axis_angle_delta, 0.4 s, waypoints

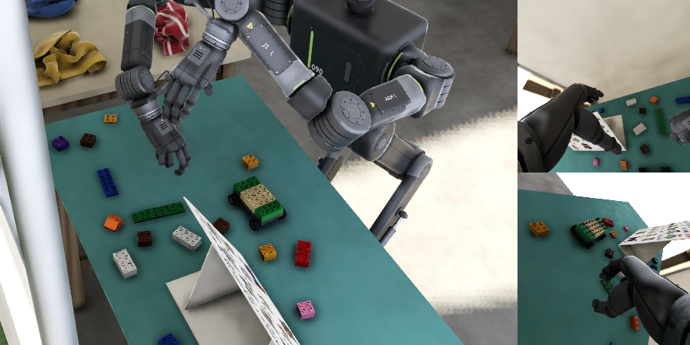R 423 -198 83, 0 0 -100, -4 100 0, 44, tips 15 17 124, 24 77 125, 6 77 126, -10 40 66, -22 39 60. L 500 -59 397, 0 0 -100, -100 0 0, 96, tips 15 12 123, 21 -106 124, 4 -106 125, -13 -107 122, -28 -104 102. Base. Camera 1318 796 1341, -57 -45 -69, -68 73 8

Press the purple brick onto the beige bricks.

right position: 3.7 -9.7 -0.5; rotation: -0.02 0.00 -1.00 28.8; gripper: 4.5; thumb: 0.0 0.0 0.0; index: 0.0 0.0 0.0; middle: 0.0 0.0 0.0; ring: 0.0 0.0 0.1; little: 0.0 -0.1 0.0
left position: 0.0 0.0 0.0; rotation: -0.98 0.09 0.16 0.1
base: 0.0 0.0 0.0
